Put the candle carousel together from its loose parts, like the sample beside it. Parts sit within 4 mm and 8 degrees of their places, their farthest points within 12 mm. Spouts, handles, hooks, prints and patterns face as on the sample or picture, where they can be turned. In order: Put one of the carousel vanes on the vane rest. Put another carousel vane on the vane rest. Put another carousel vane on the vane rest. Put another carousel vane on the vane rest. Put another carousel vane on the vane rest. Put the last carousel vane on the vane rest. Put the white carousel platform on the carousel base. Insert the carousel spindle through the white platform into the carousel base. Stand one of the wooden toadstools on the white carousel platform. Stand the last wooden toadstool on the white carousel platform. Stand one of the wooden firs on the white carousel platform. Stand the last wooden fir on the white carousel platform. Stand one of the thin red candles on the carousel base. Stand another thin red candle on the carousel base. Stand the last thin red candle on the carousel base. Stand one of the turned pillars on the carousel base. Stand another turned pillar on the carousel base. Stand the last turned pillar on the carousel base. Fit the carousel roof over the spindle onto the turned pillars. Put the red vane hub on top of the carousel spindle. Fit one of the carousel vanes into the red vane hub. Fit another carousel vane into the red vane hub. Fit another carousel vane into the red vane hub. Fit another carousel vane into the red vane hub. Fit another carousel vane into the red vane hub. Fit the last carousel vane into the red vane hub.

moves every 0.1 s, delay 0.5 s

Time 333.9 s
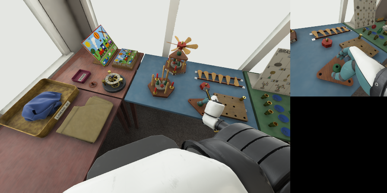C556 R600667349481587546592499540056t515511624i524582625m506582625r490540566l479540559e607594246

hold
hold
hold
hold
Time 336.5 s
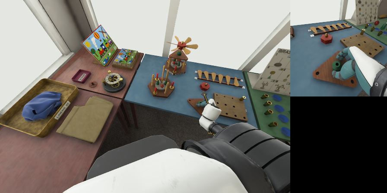C556 R600676350480586547592499540046t515517624i524577625m507579625r490540566l479540559e599605244

Rt500501500i500496500m499495500
Ri500496500
Ri500496500m500496500
Ri500496500m500501500
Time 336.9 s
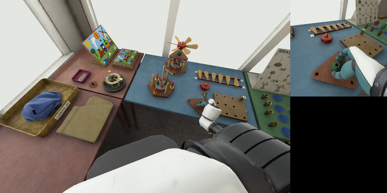C556 R600676350480586547592499540043t515515624i524571625m507575625r490540566l479540559e599605244

Ri500496500
Ri500495500
Ri500495500
Rt500510499i499497499m499498500r500500499
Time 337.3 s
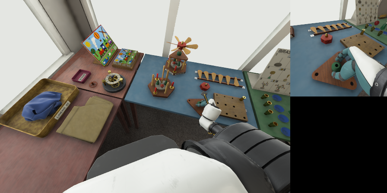C556 R600676350480586547592499540040t516513625i524566625m506571625r490540566l479540559e599605244

Rt501519497i498494497m499494499r500500497l500500498
R500499500t501526495i498491496m499490498
R500493500i498489496r500500497l501500497
R499486500t502519496i498484495m500495499r500500497
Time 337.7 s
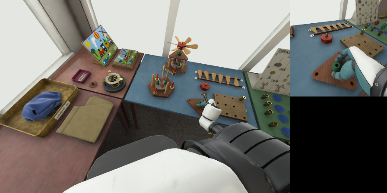C556 R600676350480586547592500540038t516514625i524562626m507572624r490540566l479540559e599605244

R498481501t503515497i498485496m500497499r500500497l501500498
R499481500r500500497l500500498
R499487500t503518496i498485495m500496499r500500497l500500498
Rt504521496i498484495m500495499l500500498
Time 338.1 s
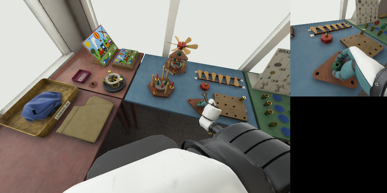C556 R600676350480586546592500540030t515520624i524564626m506567624r490540564l479540557e600604244

Rt504523495i497483494m500494498r500501497l500501498
Rl500501498
R497496502
R490486507500500499500r499501499l500501499
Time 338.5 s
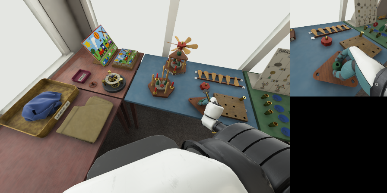C556 R600670350480586547592500540031t514519624i524563626m506566624r490540561l479540555e605598245

R482474514501500498500
R475465519502499498500
R471461521502498498500t505523495r500502499
R470460522
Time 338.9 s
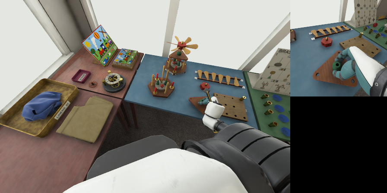C556 R600669350480586546592500540030t514519624i524562626m506566624r491541557l479541552e606597246

R469460523501498499500
R468461522502497500500
R468460522502497500500
R468460521502497501500
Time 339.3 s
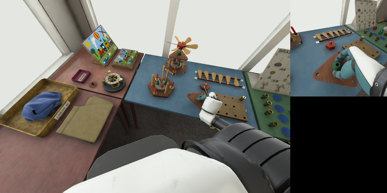C556 R593658356481586548591497541030t514519624i524562626m506566624r490541557l478542551e606597250

R468461521502496501500
R468463521502495501500
R466462522501495502500i497483493m500496499
R464465522501495502500
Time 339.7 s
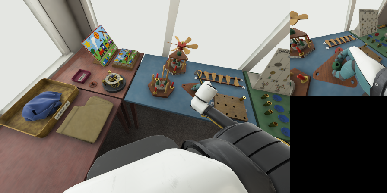C556 R582643364481585549590495543030t515519624i524563626m506566624r490543556l478542551e601603256

R461468522500494502500
R458475522499493501500
R456481522498492500500
R455489521498492499500
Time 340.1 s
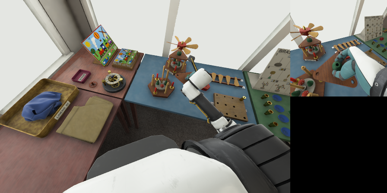C556 R567625374476583550587496549030t515519624i524563626m506566624r490543556l478542551e583616270

R459496518497492499500
R468503513497494499500
R479505509498496499500
R487506505499497499500
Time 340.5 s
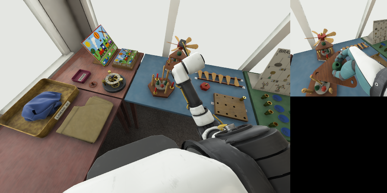C556 R550613384469583546582498557030t515519624i524562626m506566624r490543556l478542551e557622286

R492504502499498499500
R495501501t505524495i497482494
hold
hold
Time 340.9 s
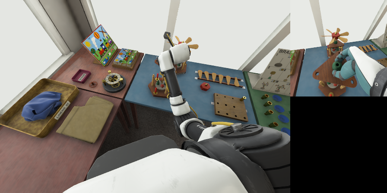C556 R535613391466586539576500565030t515519624i524562626m506566624r490543556l478542551e540621292

hold
hold
hold
R500498497
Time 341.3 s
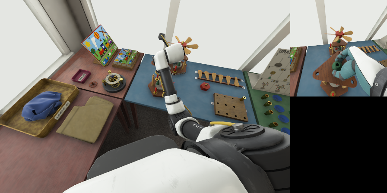C556 R532615393466587537574500567030t515519624i524562626m506566624r490543556l478542551e538621293

R500498496
hold
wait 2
R499500498500498499500
R499503498499496498500t504523494i496481492
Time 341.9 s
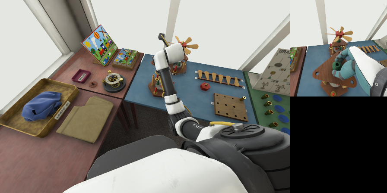C556 R532615392466587537574500567030t516519625i525563626m506566624r490543556l478542551e538621293

R500505498
R500505499
R499504499
R499503499
R499501498
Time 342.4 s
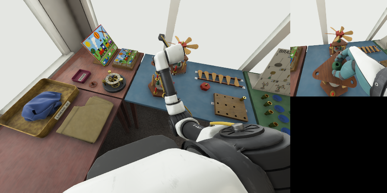C556 R532616392466587536573500568030t516519625i525563626m506566624r490543556l478542551e538621292

hold
hold
hold
R500507499
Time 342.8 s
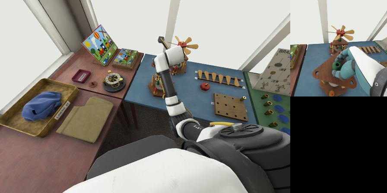C556 R532619392467588535572500570030t516519625i523563626m506565624r490543556l478542551e539622291

R500516499501499500500
R501521498
R501520498500499499500t502524494m500497499
R501520498500499499500
R500519498
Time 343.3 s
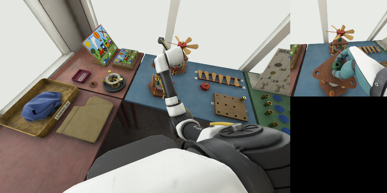C556 R532619392467587535572500570030t516519625i523563626m506565624r490543556l478542551e539622290

R501518498501499500500
R501517498
R500509498
R499502499
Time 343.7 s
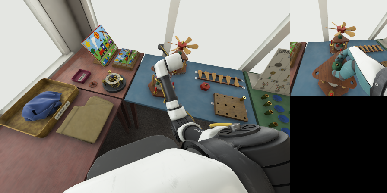C556 R532629392467588535571499571030t516519624i523563626m506565624r490543556l478542551e541624285

R499498499
hold
hold
hold
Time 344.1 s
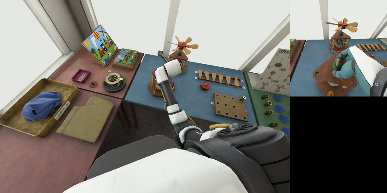C556 R533637392466587535570498571030t515519624i523563626m506566624r490543556l478542551e542626282

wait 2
R500500500499501500500
R500502501498503500500
R499504500
R499506499499501500500
R499508499t505523495
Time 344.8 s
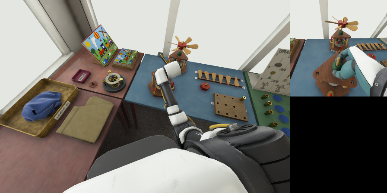C556 R533638392466587535570498571030t515519624i523563626m506566624r490543556l478542551e542626282

R499508499
R499506498
hold
hold
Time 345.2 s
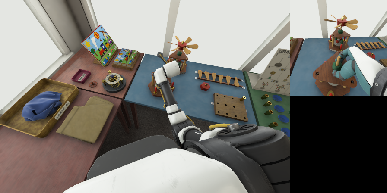C556 R533640392467588534572500569030t515519624i523563626m506566624r490543556l478542551e541626283

hold
R500505498
R500509497
R499510497t502524494m500498500
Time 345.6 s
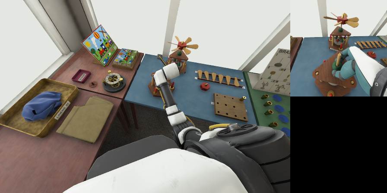C556 R533642392467588534572500569030t516519625i523563626m506565624r490543556l478542551e541626282

hold
hold
hold
hold
R499503499
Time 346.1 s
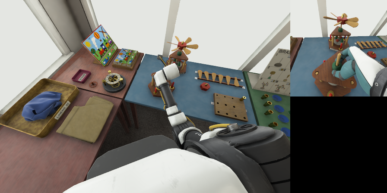C556 R533643392467588535572499570030t517519625i523562626m506565624r490543556l478542551e542626282

R499498499t501518496i498485495m500499500
R499497500t501506499i499495499m500499500
Rt501499500i500501500m500501500
Rt501497500i500503500m500503500
Rt501496500i500505500m500505500
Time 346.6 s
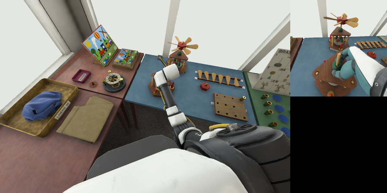C556 R533643393467588535572499570030t516519624i524563626m506565624r490543556l478542551e542626282

Rt500488499i500516499m500514500r500498504l500499502
Rt499493500i500518499m500513501r500499503l500498505
Rt499498500i500512500r500498507l500499504
Rr500500504
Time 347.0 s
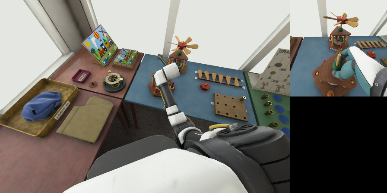C556 R533642392467588534572500569032t516518624i524564626m506566624r490543556l478542551e541626282

Rm500502500r500500504l500500502
R499497499m500502500r500500502
R499488499t500501500r500500502l500500502
R499479499r500500502
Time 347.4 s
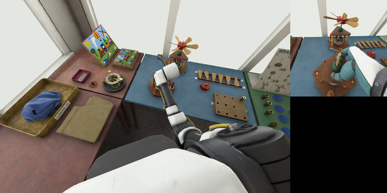C556 R533642392467588534572500569055t516509624i524578625m506578625r490542559l478540554e541626282

R499477499l501500501
R499481499r500499501l501500501
R499487499
Rl500499501
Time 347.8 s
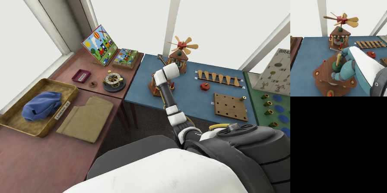C556 R533642392467588534572500569057t515511624i524582626m507582625r490541564l478540557e541626282

hold
hold
R513498493496496496500t500511500i500489499m500489500
R528499488492493493500t500506500i500498500m500498500
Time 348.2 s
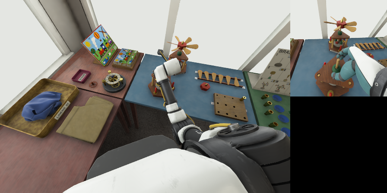C556 R533634392467588534572500569056t515511624i524582626m507583625r490541566l479540558e541625285

R542503493491492491500t500503500i500497500m500497500
R548510500491493491500t500503500i500495500m500495500
R550514504492494491500i500494500m500495500
R550515506493494492500t500504500i500495500m500495500
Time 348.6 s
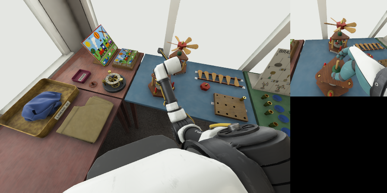C556 R533633391467589533572500570056t515511624i524582626m507582625r490540566l478539559e541625285

R549514506494494493500t500505499i500497499
R549514506494494493500t500512498i499493499m500494499r500500498l501500498
R550515505495495493500t500502500i500499500m500499500r499500500l501500500
R550515504496495494500t500497501i500502501r500500501
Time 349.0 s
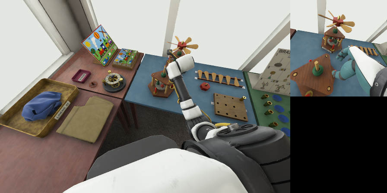C556 R552637389476596517563502577041t515518624i524574626m507575625r490540566l478539559e557622287

R551516502497495495500r500500501
R550516501498496495500i500502500l500500501
R550516500499496495500m500501500
R549516499499496495500
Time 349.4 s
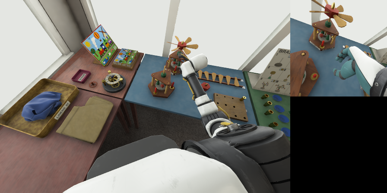C556 R577645392487599505556503583026t515528623i523567625m506569625r490540565l479539558e575613289

R546517498499496496500
R542517496500497496500
R533515495501498497500
R522511496501498497500
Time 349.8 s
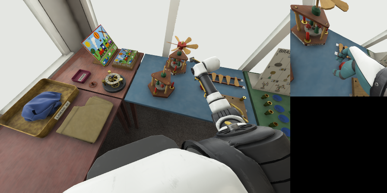C556 R596652392492600501551503586034t515522625i524571626m507571625r490540566l479539560e581608289

R513507497
R507504497
R503502498
hold
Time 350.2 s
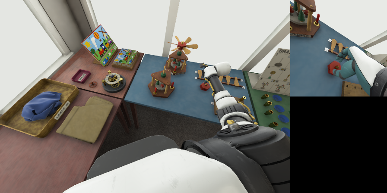C556 R616660391498600499546502589034t515522625i524571625m507572625r490540566l479539560e585604291

R498498499
hold
hold
hold
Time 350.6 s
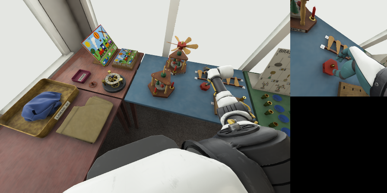C556 R622664390500600500545501589034t515522625i524571625m507572625r490540566l479539560e585603293

hold
hold
hold
R498497499
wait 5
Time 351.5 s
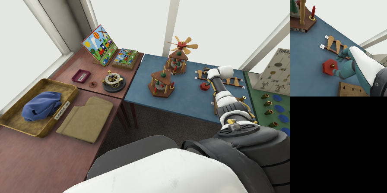C556 R622664391500600500545500589034t515522625i524571625m507572625r490540566l479539560e585603293

hold
R499507499
R498517500501499500500
R498519500
R498515499
R499507498
hold
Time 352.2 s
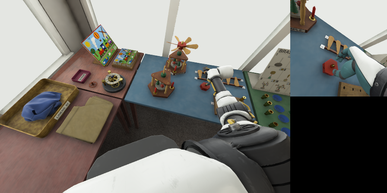C556 R621664391500600500545500589034t515522625i524571625m507572625r490540566l479539560e585603293

R499499498
Rt500506500i500495500m500495500
hold
Ri500495500m500495500
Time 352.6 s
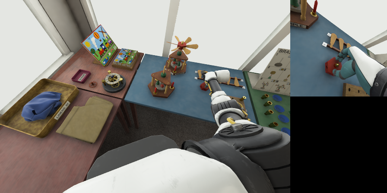C556 R621672391500600500544500590035t515522625i524571625m507572625r490540566l479539560e580604296

Rt500505500i500495500m500495500
Rt500505500i500495500m500495500
Rt500505500i500495500m500495500
Rt500506500i500500499m499500500
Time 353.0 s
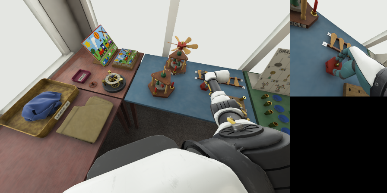C556 R621672391500600500544500590030t515524625i524569625m507569625r490540566l479539560e580604297

Rt500506500i500501500m500501500
Rt499507500
Rt499507499
Rt499507499
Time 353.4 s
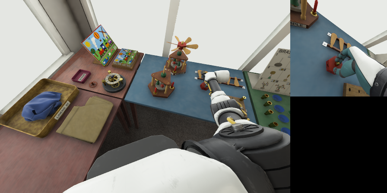C556 R621672391500600500544500590020t515529625i524564626m507564626r490540566l479539560e580604297

Rt500507499
hold
Rt501505498i499495498m500496498
Rt501513494i498490497m499491496r500500498l500500498
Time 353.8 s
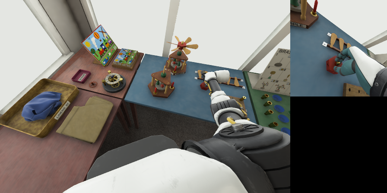C556 R621672391500600500544500590016t515535625i524565626m506565626r490540566l479539560e580604297

Rt502522490i498486496m499487495r500500497l501500497
R499498498t503524489i498486496m499487495r500500497
R499492498m500489496r500500497l501501497
R499485498r500500497
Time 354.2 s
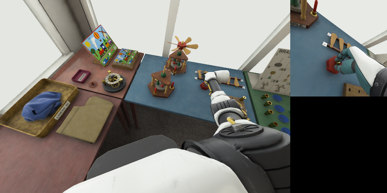C556 R621672391500600501544500590011t515540625i524565626m507566626r490540566l479539560e580604297

R499479499r500500497l500500498
R499479498r500500497l500500498
R499485499
Rr500501497l500501498
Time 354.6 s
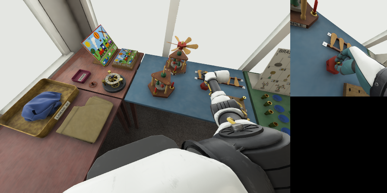C556 R621672391500600500544500590007t515540624i524563625m506562625r490540563l479539557e580604297

hold
hold
R488485501499499500500r499501499l500501499
R476472504498498500500
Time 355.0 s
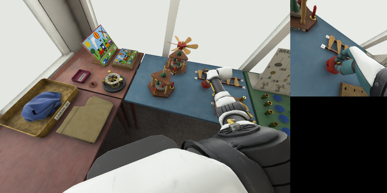C556 R621665391500600500544500590007t515540624i524563626m506563625r490540559l479540554e584603293

R466464505497497500500
R460464504497496501500r500501499l500501499
R456464504497496501500
R455465503497496501500
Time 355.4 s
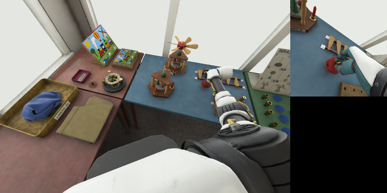C556 R621665391500600500544500590007t515540624i524563626m506563625r490541557l479541552e584603293

R455466502498496501500
R455466501498496501500
R455467500499496501500
R455467499499496501500
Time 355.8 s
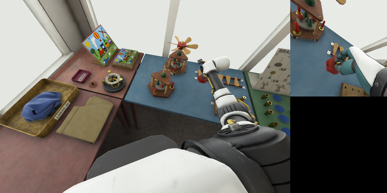C556 R606651393499600496540504592007t515540624i524563626m506563625r490542556l478542551e585603292

R455468498499497502500
R454467498500497502500
R454468497500496502500
R454469496500496502500
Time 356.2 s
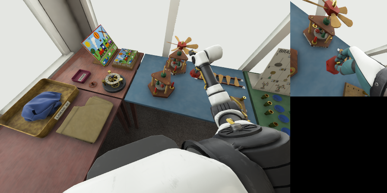C556 R587637395499600493534507594007t515540624i524563626m506563625r490542556l478542551e580605295

R453469495500496502500
R453472495500496502500
R453477494500495502500
R455483493500496502500
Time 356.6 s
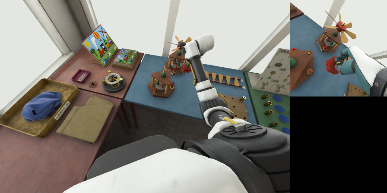C556 R568623394497600493530508595007t515540624i524563626m506563625r490542556l478542551e570607300

R465493493499497501500t502523489i497487495r500501500
R474501494499497501500
R484505496
R490504497
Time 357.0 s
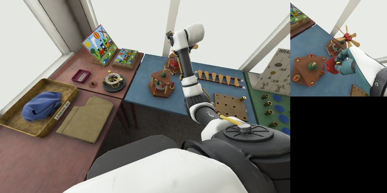C556 R548612393494600493523508597007t515540624i524563626m506563625r490542556l478542551e555608307

hold
R498499498
hold
hold
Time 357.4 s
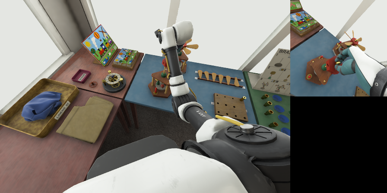C556 R535610391493599492519509598007t514540624i524563625m506563625r490543556l478542551e541608308

hold
R498497497503500497500
R497496496506500495500
R496496496507500495500
R497497496506500496500
R498498498504500498500
